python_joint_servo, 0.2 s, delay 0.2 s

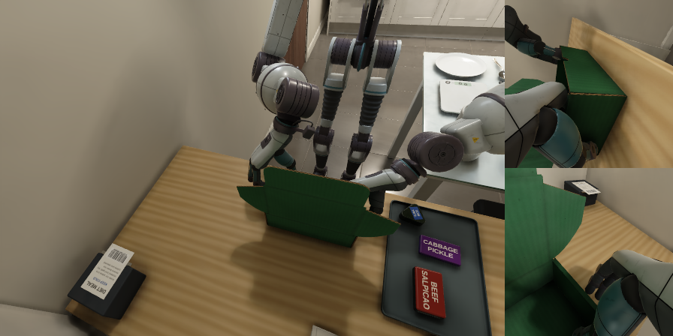R joints 29 16 -27 104 -1 -103 91, 666 -138 899, 12 30 -95, 48 -85 -20, 60, tips 23 18 153, 30 98 154, 6 98 154. L joints 75 44 -101 97 25 -16 -8, 721 85 874, 70 2 -71, -3 100 0, 4, tips 21 -45 151, 29 -69 152, 5 -70 155. Torso joints 569. Base. Camera 1033 13 1500, -52 -32 -79, -37 92 -13
right.servo_j([0.511, 0.272, -0.472, 1.817, -0.017, -1.805, 1.582])
right.gripper.move(0.060)
right.move_thumb(0.023, 0.018, 0.153)
right.move_index(0.030, 0.098, 0.154)
right.move_middle(0.006, 0.098, 0.154)
left.servo_j([1.305, 0.774, -1.771, 1.695, 0.436, -0.274, -0.131])
left.gripper.move(0.004)
left.move_thumb(0.021, -0.045, 0.151)
left.move_index(0.029, -0.069, 0.152)
left.move_middle(0.005, -0.070, 0.155)
torso.move(0.569)
base.move(0.000, 0.000, 0.000)

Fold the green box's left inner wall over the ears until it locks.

right.servo_j([0.537, 0.290, -0.452, 1.889, 0.019, -1.806, 1.570])
right.move_thumb(0.022, 0.018, 0.153)
left.servo_j([1.307, 0.774, -1.772, 1.697, 0.436, -0.278, -0.131])
left.gripper.move(0.000)
left.move_thumb(0.020, -0.063, 0.144)
left.move_index(0.029, -0.058, 0.148)
left.move_middle(0.006, -0.065, 0.153)
